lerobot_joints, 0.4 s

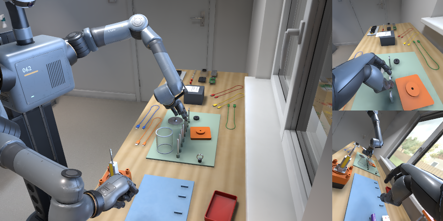R joints 64 35 -29 32 117 -86 -86, 694 -183 177, 4 49 -87, 8 86 50, 18, tips 17 23 123, 26 70 125, 6 44 75, -13 40 67. L joints 94 67 -124 88 -104 76 2, 537 420 92, 43 22 -88, 62 -78 11, 7, tips 17 -30 124, 25 -63 125, 6 -44 75, -13 -40 67. Torso joints 678. Base. Camera 1133 -595 797, -50 71 -49, 83 56 -3
{"right_j1.pos": 64.1, "right_j2.pos": 35.0, "right_j3.pos": -29.1, "right_j4.pos": 31.7, "right_j5.pos": 117.5, "right_j6.pos": -86.4, "right_j7.pos": -86.2, "right_grip.pos": 19, "right_thumb_x.pos": 17.1, "right_thumb_y.pos": 22.5, "right_thumb_z.pos": 123.4, "right_index_x.pos": 25.6, "right_index_y.pos": 70.2, "right_index_z.pos": 124.8, "right_middle_x.pos": 5.6, "right_middle_y.pos": 43.7, "right_middle_z.pos": 75.0, "right_ring_x.pos": -13.1, "right_ring_y.pos": 40.1, "right_ring_z.pos": 66.6, "left_j1.pos": 94.3, "left_j2.pos": 67.4, "left_j3.pos": -124.1, "left_j4.pos": 88.4, "left_j5.pos": -103.6, "left_j6.pos": 75.6, "left_j7.pos": 2.2, "left_grip.pos": 8, "left_thumb_x.pos": 16.6, "left_thumb_y.pos": -29.6, "left_thumb_z.pos": 123.7, "left_index_x.pos": 25.0, "left_index_y.pos": -63.1, "left_index_z.pos": 124.9, "left_middle_x.pos": 5.6, "left_middle_y.pos": -43.8, "left_middle_z.pos": 74.6, "left_ring_x.pos": -13.1, "left_ring_y.pos": -40.2, "left_ring_z.pos": 66.6, "t1.pos": 677.7, "forward.pos": 0.0, "left.pos": 0.0, "turn_left.pos": 0.0}

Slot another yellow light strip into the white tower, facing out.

{"right_j1.pos": 64.2, "right_j2.pos": 34.9, "right_j3.pos": -29.1, "right_j4.pos": 31.6, "right_j5.pos": 117.4, "right_j6.pos": -86.4, "right_j7.pos": -86.2, "right_grip.pos": 19, "right_thumb_x.pos": 17.1, "right_thumb_y.pos": 22.7, "right_thumb_z.pos": 123.4, "right_index_x.pos": 25.6, "right_index_y.pos": 70.4, "right_index_z.pos": 124.8, "right_middle_x.pos": 5.6, "right_middle_y.pos": 43.7, "right_middle_z.pos": 75.6, "right_ring_x.pos": -13.1, "right_ring_y.pos": 40.1, "right_ring_z.pos": 67.1, "left_j1.pos": 93.9, "left_j2.pos": 67.1, "left_j3.pos": -124.1, "left_j4.pos": 88.1, "left_j5.pos": -103.7, "left_j6.pos": 75.3, "left_j7.pos": 2.3, "left_grip.pos": 3, "left_thumb_x.pos": 16.7, "left_thumb_y.pos": -34.1, "left_thumb_z.pos": 123.7, "left_index_x.pos": 24.5, "left_index_y.pos": -59.1, "left_index_z.pos": 124.9, "left_middle_x.pos": 5.6, "left_middle_y.pos": -43.8, "left_middle_z.pos": 74.6, "left_ring_x.pos": -13.3, "left_ring_y.pos": -40.2, "left_ring_z.pos": 65.9, "t1.pos": 677.7, "forward.pos": 0.1, "left.pos": 0.0, "turn_left.pos": 0.0}
